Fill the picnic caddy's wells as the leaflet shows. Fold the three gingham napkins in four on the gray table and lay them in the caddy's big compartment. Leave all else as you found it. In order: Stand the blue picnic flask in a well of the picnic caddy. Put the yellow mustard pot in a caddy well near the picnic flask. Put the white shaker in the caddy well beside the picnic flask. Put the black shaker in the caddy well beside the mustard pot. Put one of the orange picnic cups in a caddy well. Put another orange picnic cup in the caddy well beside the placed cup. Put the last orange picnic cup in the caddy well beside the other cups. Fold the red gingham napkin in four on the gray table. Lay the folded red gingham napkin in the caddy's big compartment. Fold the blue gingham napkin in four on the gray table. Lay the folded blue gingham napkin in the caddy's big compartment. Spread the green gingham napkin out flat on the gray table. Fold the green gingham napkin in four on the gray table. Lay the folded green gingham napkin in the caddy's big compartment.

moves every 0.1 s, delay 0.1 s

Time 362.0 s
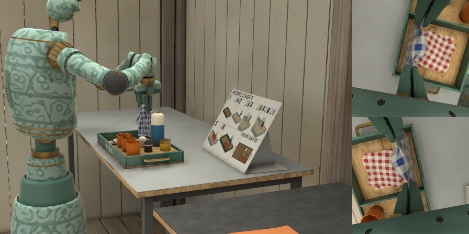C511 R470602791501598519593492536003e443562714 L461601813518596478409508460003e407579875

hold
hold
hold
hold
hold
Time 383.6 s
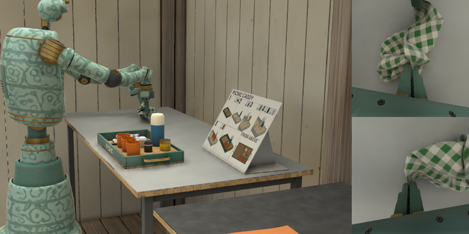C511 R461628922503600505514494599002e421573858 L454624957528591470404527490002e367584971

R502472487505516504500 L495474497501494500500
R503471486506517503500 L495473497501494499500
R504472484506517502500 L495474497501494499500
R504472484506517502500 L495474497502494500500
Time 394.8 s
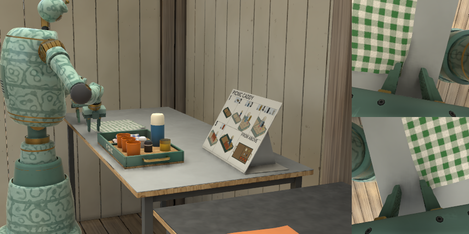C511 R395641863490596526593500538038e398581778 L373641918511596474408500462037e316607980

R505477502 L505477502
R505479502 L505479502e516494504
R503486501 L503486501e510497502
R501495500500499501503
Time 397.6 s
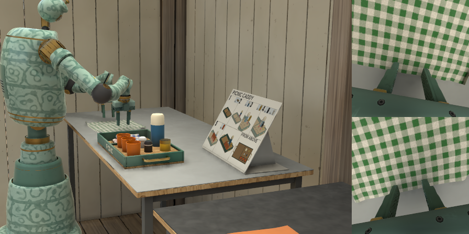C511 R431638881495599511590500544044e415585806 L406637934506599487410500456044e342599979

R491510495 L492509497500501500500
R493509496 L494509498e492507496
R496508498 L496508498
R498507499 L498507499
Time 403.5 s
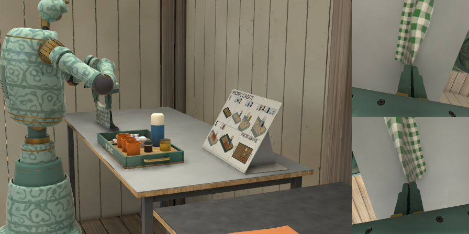C511 R413614875501599514591493540002e419573797 L389613930512599490409507459002e346588990

R484481504499501501500 L486481505499501501500
R483482508499501502500 L485481508499502501500
R482483510499501502500e512493520 L484483511499502502500
R482487510499501502500 L485487512499502502500
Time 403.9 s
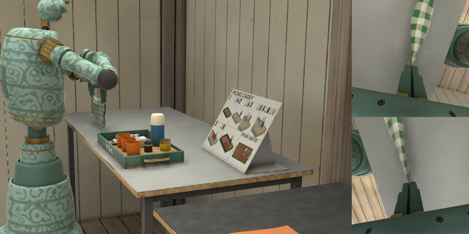C511 R406606877500599513592495538002e424568801 L383605932511599489408506460002e347580996

R484491511 L487491511499501502500
R487496511500500502500 L488496511500501502500
R489500510500500502500 L489501510500501502500
R490504510500500502500 L490504510499500502500e483505505
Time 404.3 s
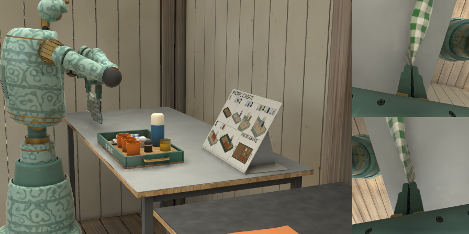C511 R400603882498599512593497538002e427566810 L378602937508599488408503462002e342575999

R491506511 L491505510
R492506510499500501500 L492506510500500501500
R493506508499500501500 L493506509
R495504506500500501500 L495505506500500501500
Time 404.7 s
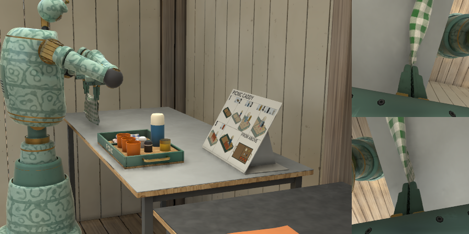C511 R397605886496599511593499538002e428568816 L374605941506599488408501462002e335577999

R496503504 L496504503
hold
L499500501
hold
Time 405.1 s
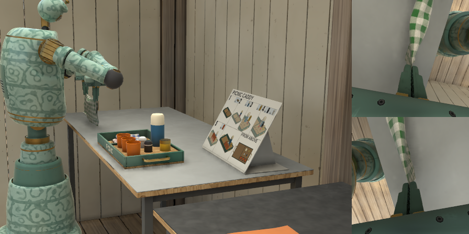C511 R395607888495599512593500538002e428569818 L373606943505599487408500462002e332578999

hold
R499500500
hold
hold
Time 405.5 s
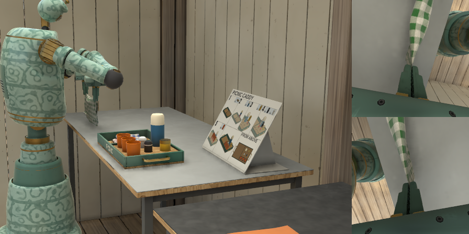C511 R395607888495599512593500538002e428570818 L373606943505599487408500462002e331578999

hold
hold
hold
hold
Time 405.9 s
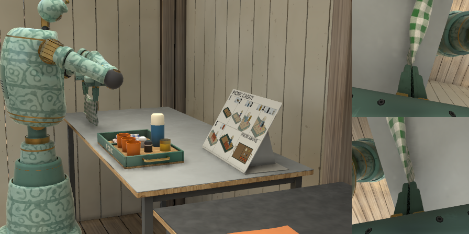C511 R395607888495599512593500538002e428570818 L373606943505599487408500462002e331578999

hold
hold
hold
hold
R501504500499500501500 L501504500499500501500
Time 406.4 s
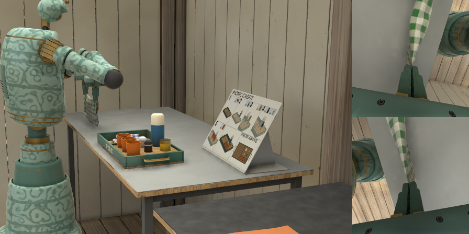C511 R395607888495599512593500538002e428570818 L373606943505599487408500462002e331578999

R502508501499499502500 L502508501499501503500
R503511501499499503500 L503511501499501503500
R504511501499500504500 L503512501499500503500
R504510502499500503500 L504510501499500503500
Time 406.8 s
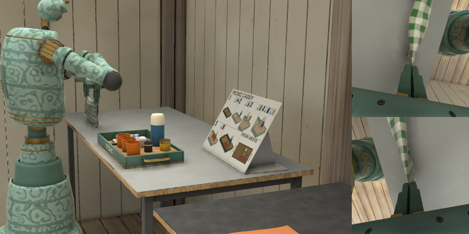C511 R396610888492599510592504539002e427572818 L374610943502599486407496463002e331580999

R505507502499500502500 L505506502499500503500
R506505502499500502500 L506504503499501502500e501506496
R507503503499500502500 L507504503499501502500
R507503503499500502500e497505501 L507504502499500502500
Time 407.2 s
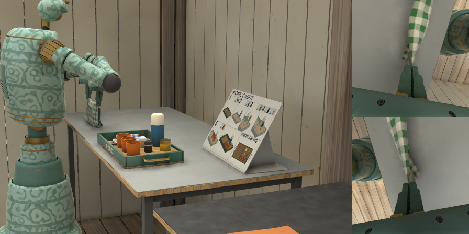C511 R399613889488599508592508539002e426574817 L376613944498599484407492464002e331582999

R508503503500500502500e497505501 L508503503499500501500
R508504503500500502500e498504501 L508503503499500501500
R509504504499499502500 L509504503499500502500
R510504504499499502500 L510504504499501502500
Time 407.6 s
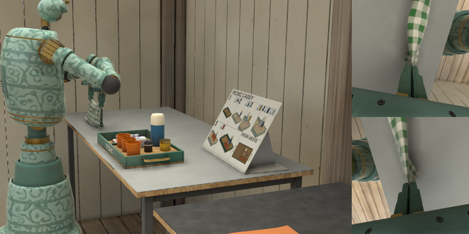C511 R402615890485599507591511539002e425576817 L380614946495598483408489464002e332584999

R510504504499500502500 L510505505499501503500
R510504504499500502500 L510504504
R511504505499500503500 L511505504500500502500
R512505505499500503500 L512505505499500503500
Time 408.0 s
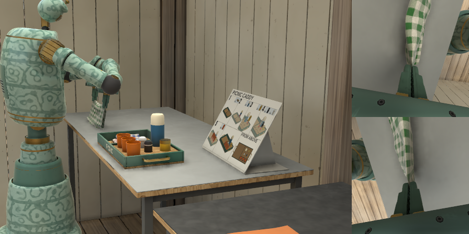C511 R407617892481598505591515539002e425576819 L384616948491598482408485465002e334584999

R513506505499500502500 L512506505499500503500
R512506505499499502500 L513506505499500502500
R512506505499499503500 L512506505499501502500
R512507504499500503500 L512507505499501503500
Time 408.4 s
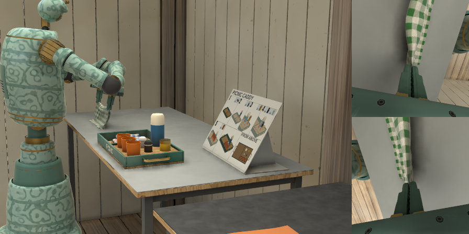C511 R412620895477597503590520540002e425577821 L390619950487597480408480465002e337585998

R512508504499500503500 L512508504499500503500e508505491
R512509505499500503500 L512509504499500503500
R512510505499500503500 L511510504499500503500
R511511505499499503500 L512511505499501503500
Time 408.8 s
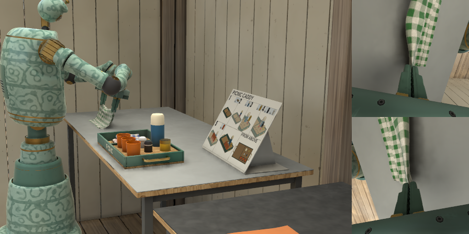C511 R418624897472596502588525539002e424578824 L395623952482596478409475466002e341586995

R511511504499499503500e496507510 L512511505499501503500
R511511504499500502500 L511511505499500502500
R511511504499500502500 L510511504499500502500
R511510505499500502500 L510511504499500502500
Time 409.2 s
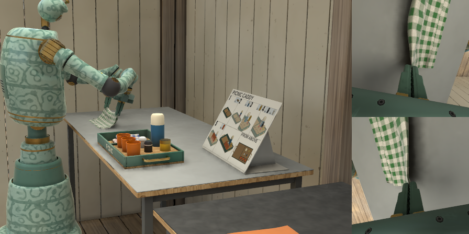C511 R422629899468595500587530540002e423580828 L400628954477594476410470468002e345587992

R510510504499500502500 L511510504499500502500
R510511504499500502500 L510510504499501502500
R510511504499499502500 L509511504499501502500
R509510504499499502500 L509511504500500502500
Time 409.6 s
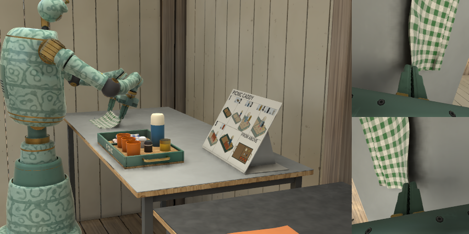C511 R427633901464593498585534539002e422581833 L405633956473593475411466469002e349588988

R509510503499500502500 L509510504500500502500
R508509503 L509508503
R507507503500500501500 L507507502499500501500
R506506503500500501500 L506506503
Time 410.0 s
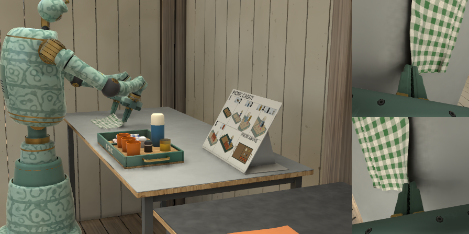C511 R431638902461592497584537539002e421582838 L409637957471592474412464470002e353589983

R505506502499500501500 L505506502500500501500e508503490
R504505501 L504504502500500501500
R503503501 L503503500
R502500501500500500500 L502501501500500500500
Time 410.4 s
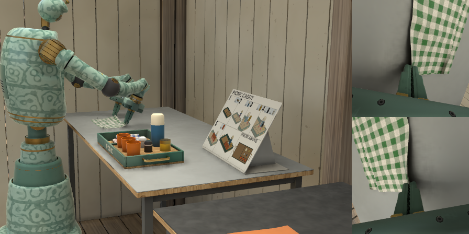C511 R433640903460592496584538539002e421582842 L411639958469591473413462470002e355589980

hold
hold
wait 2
R501500500501500499500 L500499500501500499500
R502500501502500497526 L502499501501500496526
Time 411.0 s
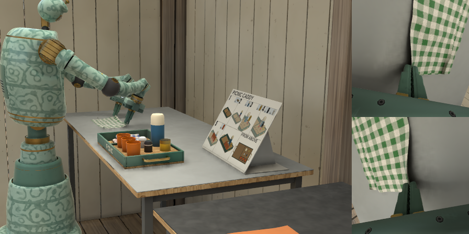C511 R433640903460592496584538539002e421582843 L411640959469591474413462470002e356589979

R503500501502501494500 L504500501502499494500
R504500502503501492530 L505500502503499493530
R506500502504501491500 L505501502504499491500
R506501502504501491532 L506501503504499490500
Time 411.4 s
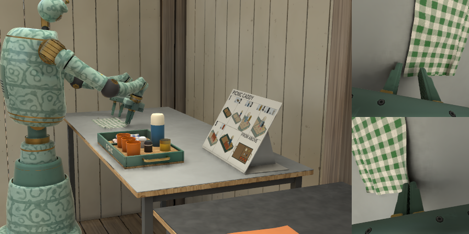C511 R435640904469595500587529540002e421583840 L413640959478595477410471468032e354591980

R506501503504502490500 L506501503504498490500
R507501503504502490500 L507501503504498490503
R507501503504501491500 L507502502504499491500
R508501503504501491500 L508501502503499491500
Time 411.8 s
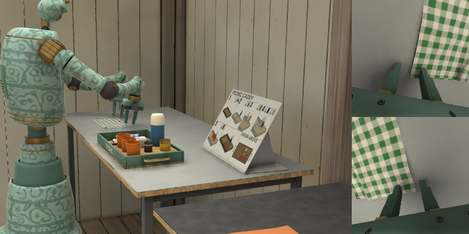C511 R438641906484598507591512539034e419586835 L416641961494598483408488464035e348595980

R508500503503501492500 L508500503503499492500
R508499503502501494500 L508499504503499494500
R507499503502501496500 L507499503502499496500
R505498502501500497500 L506498502501500497500
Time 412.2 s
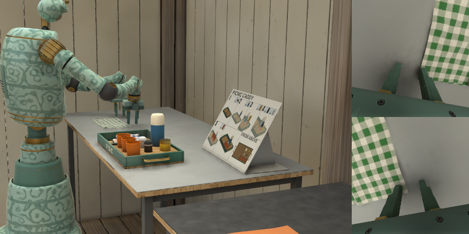C511 R442641907493599510592503538034e419586834 L420641962503599487407498462035e347596980

R502492500501500498500 L502492501500500498500
R498485499 L498485499
R495482498 L495482498e499498504
R493482497 L493482497
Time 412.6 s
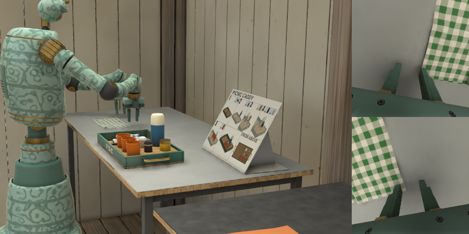C511 R442637907495599512592500538034e420585833 L420636962505599487407500462035e347595981

R489488496 L488488495
R484493494e498503491 L484493494
R479497491 L479497492
R477498491 L477498490
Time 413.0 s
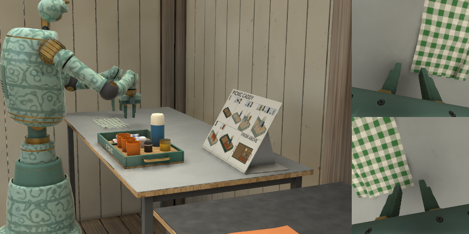C511 R437632905495599512592500538034e421585830 L415632960506599487407500462035e344595983

R480499492 L480498492
R485499494 L485499495
R493499497 L493499497
hold
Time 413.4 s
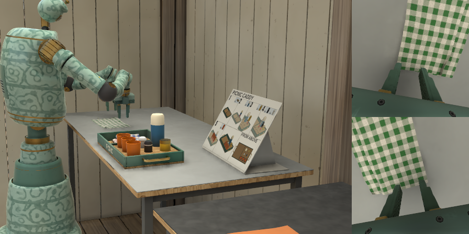C511 R429632902496599512593500538034e420586825 L407631957506599487408500462035e338596986

hold
R499500500 L499500500
hold
R499499500500499500500 L496503499501500501500
R500499501500498500500 L493508498503499501500e496505496
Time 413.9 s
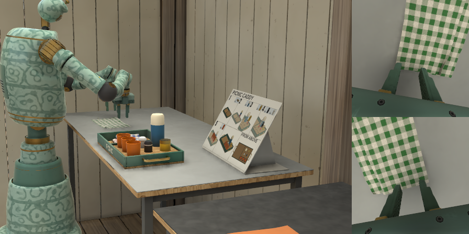C511 R429632902495599512592500538034e420586825 L407631957505599487407500462035e338596987

R500499503500496500500 L488513496504498501500e492508495
R500498504500494500503 L484515495505498502500e489508495
R500497505500492500500 L482515495504498502500
R500497506500491500500 L483513494503499501500
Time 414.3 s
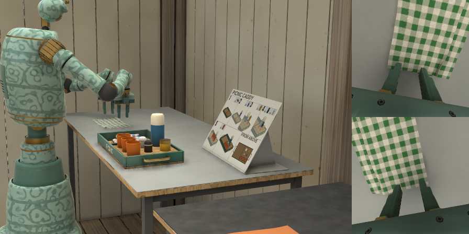C511 R429632903494599511590500543037e420585826 L402637955503600492408500460035e335599985

R500498507501490500500 L483511494502499501500
R500498508501489500500 L484507494
R500498508500489500500 L486504495500500500500
R499498507500489500500 L489504497
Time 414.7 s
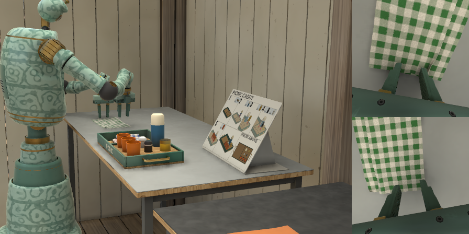C511 R430631906492599511583500556037e420585829 L395641953502600495409500459035e329601984

R499498507501489500500 L493504498
R500499507501489500500 L496504498
R500499507500490500500 L498503499
R499499507500490500503
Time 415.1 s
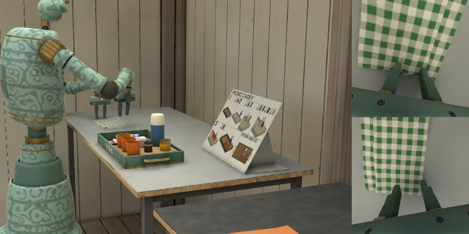C511 R429630909490599510572500569037e420584833 L392643952502600495409500459035e326602984

R498500507500490501500
R498500507501489501500
R498500507501489500500 L500494498500497500500
R498499508501488500500 L499486496499494500500
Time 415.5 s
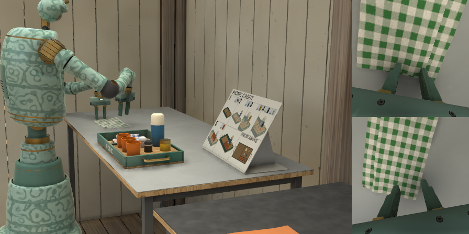C511 R429631912488599509561500579040e420584837 L392643952502600495409500459035e326602984

R498499508500488500500 L500481495499491500500
R498499508500488500500e497501513 L500481494499489500503
R498499509500488501500e497502513 L500486492499488499500
R498500509500487501500 L500492490498488499500e503502498
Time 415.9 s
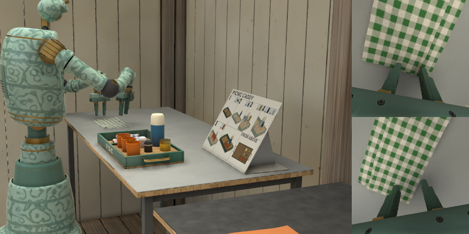C511 R428630915486599507546500589040e420584842 L392637950503600495415500448038e329600987

R498499509501487500500 L500496489498487499500e502503495
R498499508501488500503 L501496488499485499500e503502495
R498499508500488500500 L501497487499484499500
R497500508500488501500 L501497486499484499503
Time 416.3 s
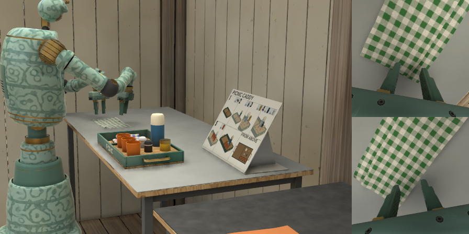C511 R427630919484599505528500596041e419584847 L392634945506600493427500432038e330600986

R497500508500488501500 L501497485499483499500
R498499508500488500500 L501497484499483498500
R498499507500489500500 L501498484499483498500
R497499507501490500500 L502498485499482498500e504506489
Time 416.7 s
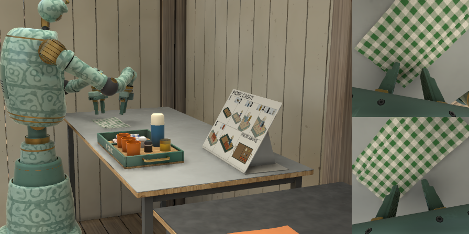C511 R426630923482598501510501599043e418582853 L393633939510599494446500416041e332601983

R498500506501490501500 L502498485499482498500
R498500506500490501500 L502499485499483498503
R498499506500491500500 L502499486499483499500
R497499506500491500500 L503499487499484499500
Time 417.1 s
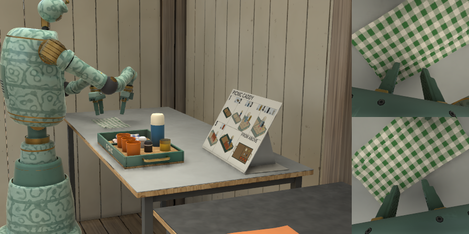C511 R426630926481598499495500600043e417582857 L394633933514599496470500405042e334603979

R497500505500492500500 L503499489500484498500
R497502504500492500503 L503499490500485498500
R497503504500492500500 L503500491500485499500e504504488
R497505504500492500500 L503501491500485499500
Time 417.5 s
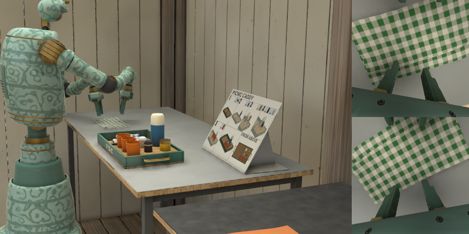C511 R424631928481598497482500598046e416581860 L395632928517598499493500400044e337604975

R497506504500492501500 L503502492500485499500
R497507505500492501500 L503503492500485499500
R497507504500492500500 L503504493501485499500
R497507504500493500500 L503505493501485498500
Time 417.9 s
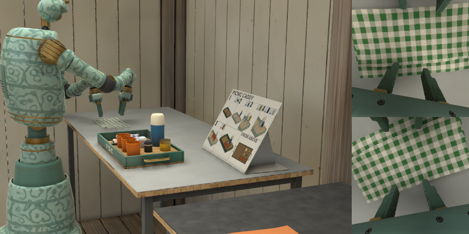C511 R423633930480598494471500596046e413581864 L397633924518598503516500401044e339606970

R498506503500495500500 L502505493500487499500
R498505502500496500500 L502503494500489499500
R498504501500496500500 L502502497500492499500
R499503501 L501502498500495499500
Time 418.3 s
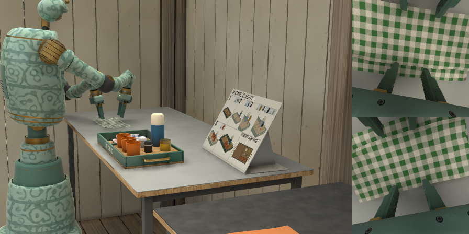C511 R422636931481598492463500593046e411581867 L398635922519598507535500406044e340607966

hold
R499500500
hold
hold
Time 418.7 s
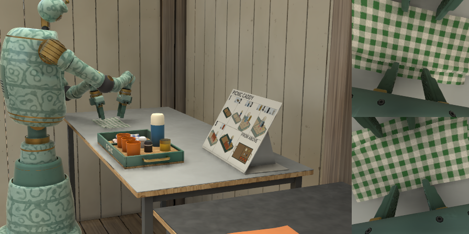C511 R422637931481598492461500592046e411581867 L399636921519598508539500408044e340607965

R500504500 L500504499
R500508500 L500508499
R500511499 L500512499
R500512500 L500513499
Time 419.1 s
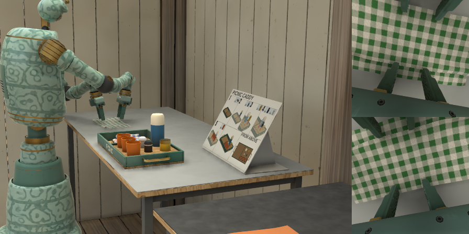C511 R422639931481598492461500592046e410582867 L399638921519598508539500408044e339608965

R500511500 L499511499
R500508500 L499507500
R500505499 L500504500
R500503500 L500503500
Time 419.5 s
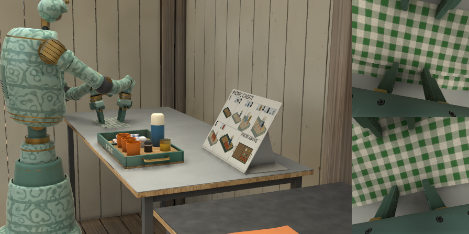C511 R422644931481598492461500592046e409583868 L399642921519598508539500408044e338608965

hold
hold
hold
R500502500500500500493 L500501500500500500495
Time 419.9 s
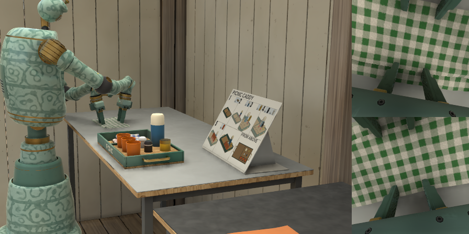C511 R422644931481598492461500592046e409583868 L399643921519598508539500408044e338608965

hold
hold
hold
R500502499500500500494 L500501500500500500494
hold
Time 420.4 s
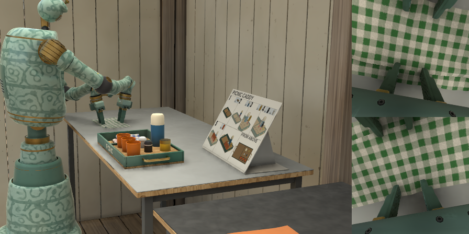C511 R422644931481598492460500592039e409583869 L399643921519598508539500408039e338608965

hold
R500502499500500500493 L500501500500500500493
hold
hold
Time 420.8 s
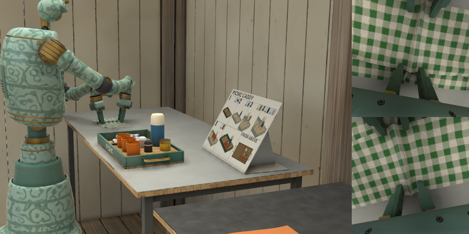C511 R422644931481598492460500592027e409583868 L399643921519598508539500408027e338608965

hold
R499502499500500501494 L500501500500500500494
hold
hold
hold
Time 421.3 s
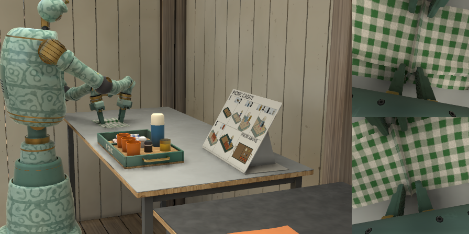C511 R422644931481598492460500592021e409583868 L399643921520598508539500408021e338608965

R500502499500500500494 L500501500500500501494
hold
hold
hold
R499502500500501500495 L499501500500500500495
